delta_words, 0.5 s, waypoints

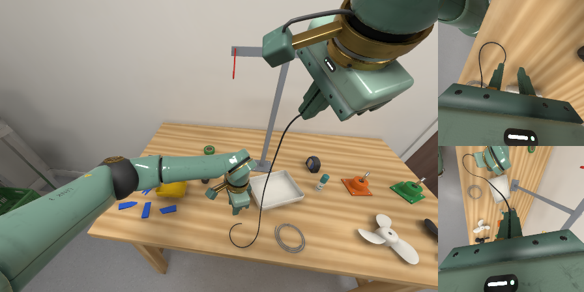R 149 140 253, 8 86 50, -31 -46 83, 2. L 50 543 306, -1 100 -1, -25 1 97, 30. Base. Camera 1454, 0 66 75, 100 0 0

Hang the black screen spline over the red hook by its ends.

R left 1 close 2 L right 25 down 28 near 7 tipaway 0 B500500500
